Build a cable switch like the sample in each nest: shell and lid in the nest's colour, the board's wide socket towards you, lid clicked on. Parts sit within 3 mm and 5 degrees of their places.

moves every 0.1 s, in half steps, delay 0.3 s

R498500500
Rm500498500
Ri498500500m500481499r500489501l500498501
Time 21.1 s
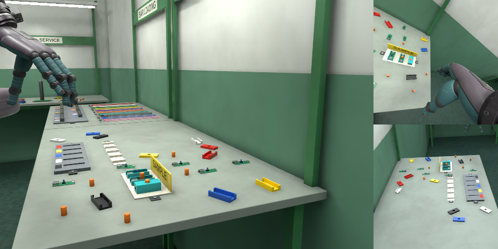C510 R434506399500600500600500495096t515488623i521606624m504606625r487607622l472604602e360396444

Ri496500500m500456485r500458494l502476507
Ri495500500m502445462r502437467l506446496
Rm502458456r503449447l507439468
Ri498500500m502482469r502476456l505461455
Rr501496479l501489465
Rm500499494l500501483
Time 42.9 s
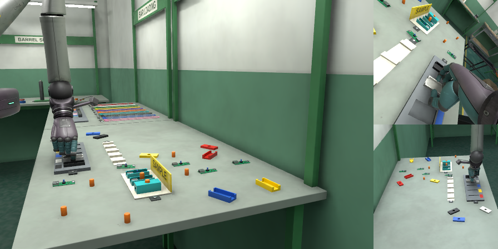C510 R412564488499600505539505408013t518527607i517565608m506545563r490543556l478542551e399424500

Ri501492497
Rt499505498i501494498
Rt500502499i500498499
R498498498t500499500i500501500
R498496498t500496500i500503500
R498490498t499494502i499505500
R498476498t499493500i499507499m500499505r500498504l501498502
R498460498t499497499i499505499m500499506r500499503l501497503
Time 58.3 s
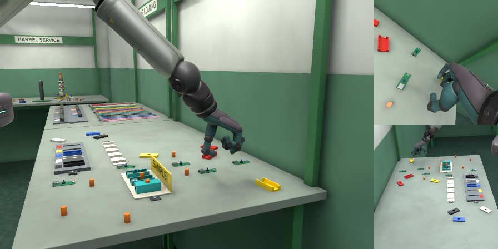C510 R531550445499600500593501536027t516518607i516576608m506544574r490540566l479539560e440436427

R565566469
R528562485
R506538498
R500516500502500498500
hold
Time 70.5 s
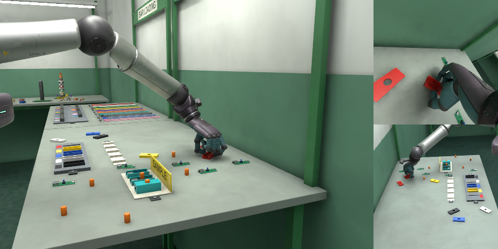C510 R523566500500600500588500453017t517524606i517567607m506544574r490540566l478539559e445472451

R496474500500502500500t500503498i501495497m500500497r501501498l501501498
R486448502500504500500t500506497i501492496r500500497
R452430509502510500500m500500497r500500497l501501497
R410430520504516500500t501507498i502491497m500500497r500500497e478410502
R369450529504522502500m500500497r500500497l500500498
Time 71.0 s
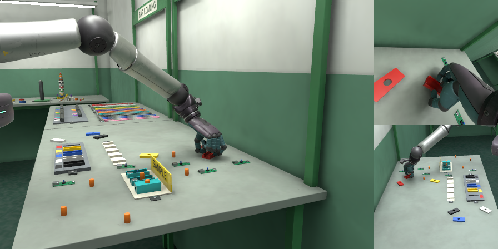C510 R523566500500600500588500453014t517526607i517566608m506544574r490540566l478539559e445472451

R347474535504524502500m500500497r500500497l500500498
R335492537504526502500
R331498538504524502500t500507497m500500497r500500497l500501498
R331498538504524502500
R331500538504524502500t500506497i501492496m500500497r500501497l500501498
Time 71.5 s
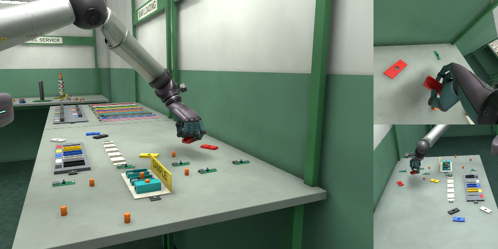C510 R503553505500600503582502442013t517527607i518565608m506544569r490540561l479540555e441454452

R331498538504526502500i501493497m500500497l500501498e459480549
R331500538504526502500t500505498m500501498e455486553
R331498538504524502500m500501498r499501499
R331500538504524502500i500493497m500501499
R331500538504524502500r500502499
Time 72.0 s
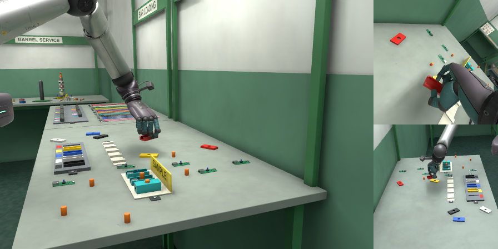C510 R466553514500600506569504428012t518527607i518565608m507544564r490541557l478541552e433446460

R331498538504526502500t500504498
R331500538504524502500
R333500539504524500500i501494497
R343510535504524500500t499504498
R359522531504522500500
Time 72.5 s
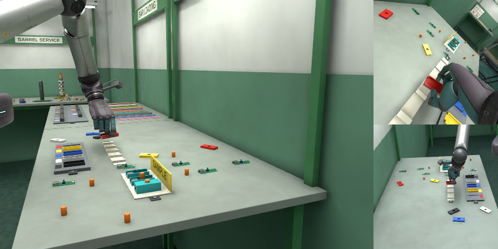C510 R429553523501600509554507416013t518527607i517565608m506545563r490543556l478542551e422445472

R402538520504516500500
R446548511t500505498i502492497
R482536502502504502500t500505497
R496518500
hold
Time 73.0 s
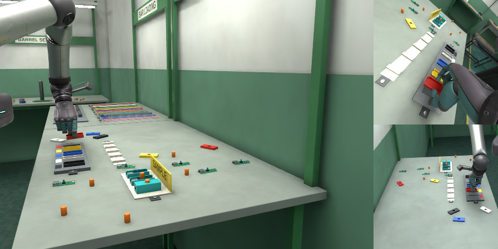C510 R399556530503599512540510409013t517527607i517565608m506545563r490543556l478542551e410451484

R498498498500500500500i500493497
hold
R500500498
R500504500500502502500
R500508500500502506500
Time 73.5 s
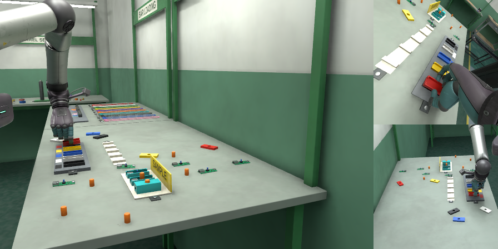C510 R395562531503599513538511408013t517527607i518566608m506545563r490543556l478542551e410454486

R498506500e498506504
R498504498
R496502498498502502500
R496502496
R498502498498500506500
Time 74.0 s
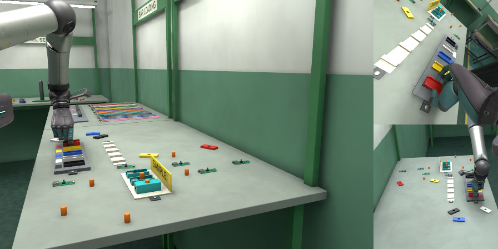C510 R395563531501599512537511408013t517527607i517566608m506545563r490543556l478542551e410455486

R500502498498500508500i502492497
R502502496496500508500
R502502496494500504500
R500504498488500498500
R498506502482500494500
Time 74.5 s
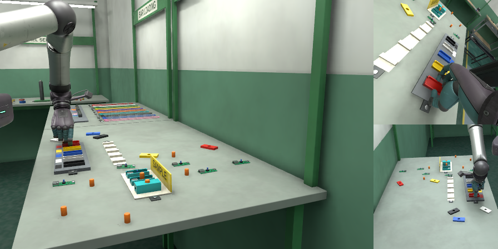C510 R394563531497599511536511407013t517527607i517566608m506545563r490543556l478542551e411456486

R496504500484500494500
hold
R498502498
hold
hold
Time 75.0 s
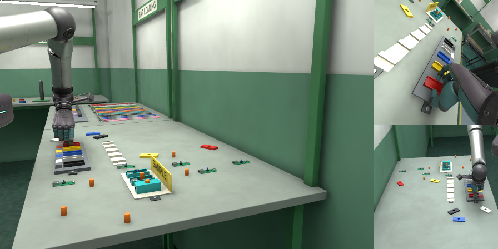C510 R394564531498600501535502407013t517527606i518566608m506545563r490543556l478542551e408460489

R500496498t500505498i501491496
R500490498502500498500
R500484498512500496500
R500482498524500497500
R500486496522500498500
hold
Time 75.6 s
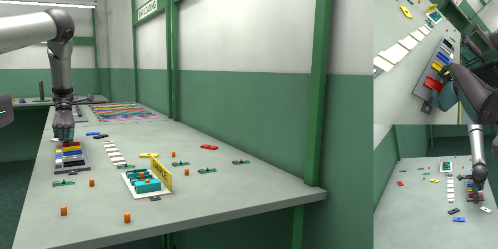C510 R394564531499600500536501407013t517527607i518566608m506545563r490543556l478542551e408460490

hold
Ri501492496
Rt500504498
hold
hold
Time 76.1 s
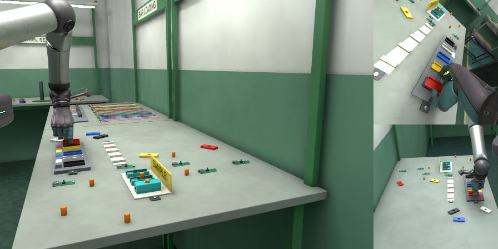C510 R395562531500599512536511407013t517527607i518566608m506545563r490543556l478542551e410455486

R500498498
R502498498
hold
hold
hold
R498500498506496492500
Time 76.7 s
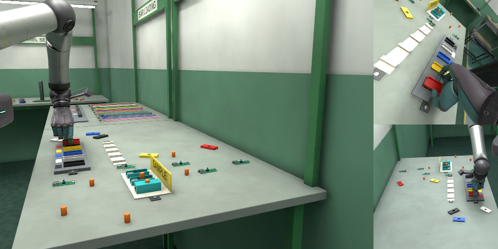C510 R395562531500599512536511407013t517527607i518566608m506545563r490543556l478542551e410455486

R498500498510494486500
R498504498
R498508498504498494500
R500510498
hold
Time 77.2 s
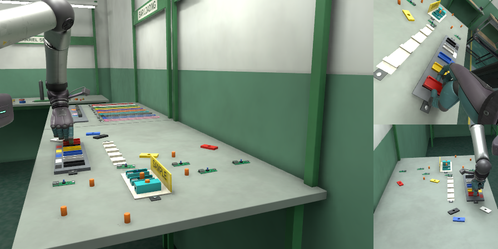C510 R395562532505599515538512408013t517527607i518566608m506545563r490543556l478542551e409453486

R498502498
R496500496500500502500
R496502496498500506500
R500502498496500508500
R502502498496500508500
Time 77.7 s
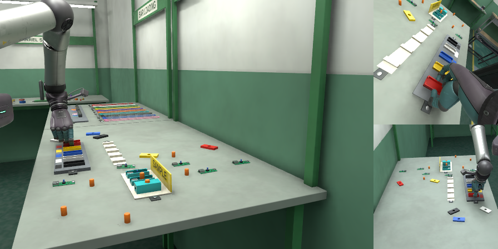C510 R395563532506599516539513409013t517527607i518566608m506545563r490543556l478542551e408454487

R502502496496500504500
R500504498488500498500
R498504500482500494500
R498504500484500494500
Rt499506497i501492496
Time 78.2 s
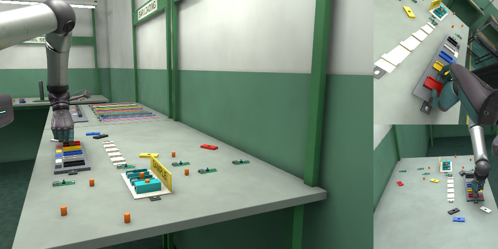C510 R395564531501599514538512408013t517527607i518565608m506545563r490543556l478542551e410455486

R498500498498500498500
hold
Ri501491496
hold
hold
R500498498t500503499i501495498
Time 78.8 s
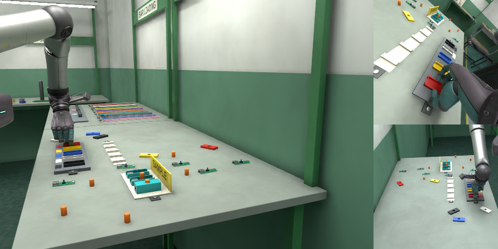C510 R395565531505600505538503408013t517527607i518566608m506545563r490543556l478542551e407459490

Rt501500500i501500500
R500494498t500498500i500502500
R500490498t499495501i499504500
R504472496500496500500t498490500i498511499m500499503r500499502l500499501
R516454492500492500500t498490500i499511499m500499507r500497503l500500503
R552450481500480500500t499494499m500498507r500498506l500499503
R595458468498470500500i500502500m500499507r500499504l501497504
R629476457498460500500t501500500m500500505l501498505
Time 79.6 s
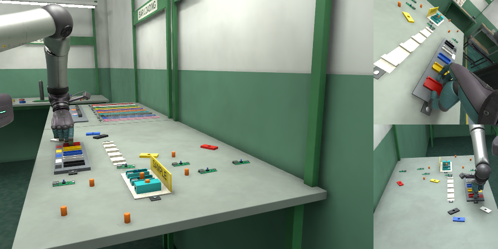C510 R395564531505600505539503408018t517523607i517569608m506545563r490543556l478542551e407457489

R647488451498456502500r500500502l500500503
R651496447498454502500l500501503e555462433
R653498447498454500500m500500501r500500502l500500502
R651498447498454500500r500500502
R651498447498456500500r500500502
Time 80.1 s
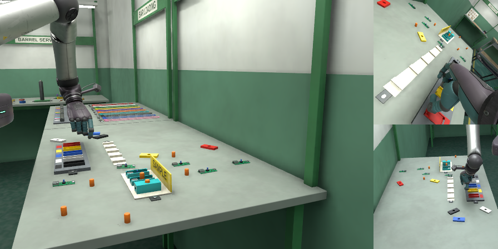C510 R416556524503600505559502419029t516516607i516578608m506543573r490541562l479539558e416447478

R651498447498456500500r500500502
R651498447500456498500
R651496449500454498500
R651498447498454498500
R651496449498454498500
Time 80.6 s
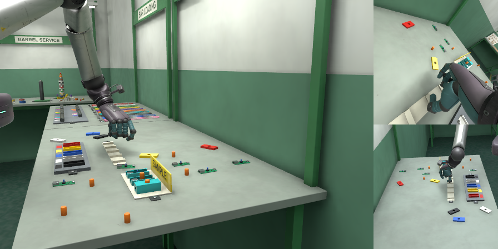C510 R447556514500600504581502442029t516516607i516578608m506543574r490540565l478539559e428441462

R651498449498456498500
R651498449500454498500
R651498449500454498500
R653498447500454498500
R653496449500456498500
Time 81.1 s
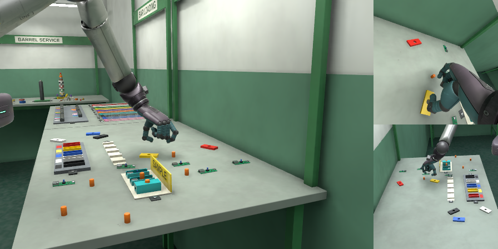C510 R484555502499600502597501477029t516516607i516578608m506543574r490540566l478539559e437440445

R653496449500456498500
R651498451500456498500
R645506453500456498500
R629516457502460498500
R589532466502472498500
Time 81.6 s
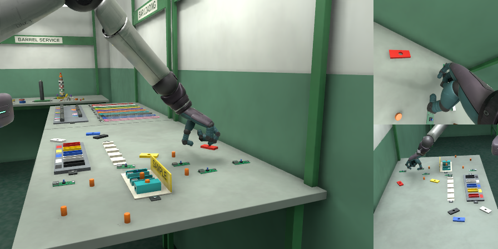C510 R518556491499600500599501512029t516516607i516578608m506543574r490540566l478539559e447450429

R546540479502484498500
R516532492
hold
hold
R496500500
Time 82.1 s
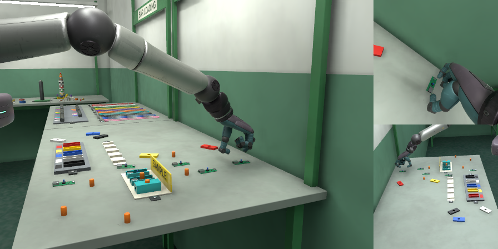C510 R543560482499600499593501537029t516516607i516578608m506543574r490540566l478539559e453474419

hold
R496500500t500505499i500495500
R496510502
R496520502t500505500i500495500
R496524502t501503500i501495500
